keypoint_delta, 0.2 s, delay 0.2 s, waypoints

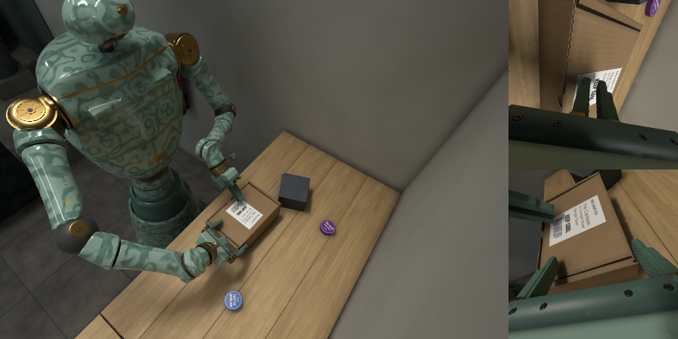R -41 894 409, 51 52 68, 72 17 -67, 110. L -17 876 547, 53 71 -47, 54 -71 -45, 11. Base. Camera 977, 3 79 61, 100 -4 0

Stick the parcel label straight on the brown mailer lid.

R500503501502507494497500499 L502505500500501500500501500 B500500500
